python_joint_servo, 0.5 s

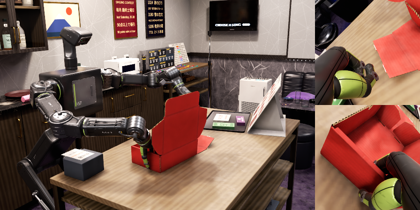R joints 75 29 -72 55 107 -77 -70, 582 -154 21, 0 -1 -100, 0 100 -1, 11, tips 17 38 123, 21 65 125, 3 62 125, -12 60 121, -28 63 109. L joints 73 58 -61 104 64 -75 33, 541 277 126, 0 1 -100, -99 15 0, 0, tips 34 -65 102, 20 -42 64, 5 -40 64, -10 -38 59, -22 -38 55. Torso joints 348. Base. Camera 1269 -1194 592, -51 83 -25, 85 52 -3
right.servo_j([1.310, 0.508, -1.250, 0.962, 1.861, -1.346, -1.215])
right.gripper.move(0.011)
right.move_thumb(0.017, 0.038, 0.123)
right.move_index(0.021, 0.065, 0.125)
right.move_middle(0.003, 0.062, 0.125)
right.move_ring(-0.012, 0.060, 0.121)
right.move_little(-0.028, 0.063, 0.109)
left.servo_j([1.280, 1.020, -1.066, 1.815, 1.117, -1.317, 0.581])
left.gripper.move(0.000)
left.move_thumb(0.034, -0.065, 0.102)
left.move_index(0.020, -0.042, 0.064)
left.move_middle(0.005, -0.040, 0.064)
left.move_ring(-0.010, -0.038, 0.059)
left.move_little(-0.022, -0.038, 0.055)
torso.move(0.348)
base.move(0.000, 0.000, 0.000)

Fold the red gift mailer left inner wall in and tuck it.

right.servo_j([1.302, 0.503, -1.249, 0.953, 1.858, -1.341, -1.223])
right.gripper.move(0.025)
right.move_thumb(0.015, 0.028, 0.124)
right.move_index(0.021, 0.067, 0.125)
right.move_middle(0.004, 0.066, 0.125)
right.move_ring(-0.012, 0.067, 0.121)
right.move_little(-0.028, 0.070, 0.109)
left.move_thumb(0.034, -0.066, 0.102)
